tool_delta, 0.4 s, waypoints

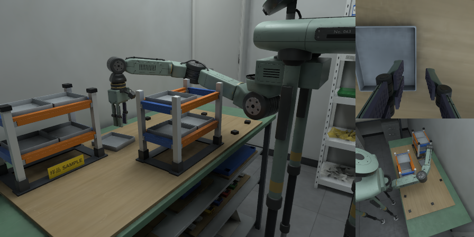R -255 364 1080, 0 100 0, 48 -1 88, 33. Base. Camera 461, 0 31 95, 100 1 0

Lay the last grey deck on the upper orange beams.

R502499530500500500500 B500500500
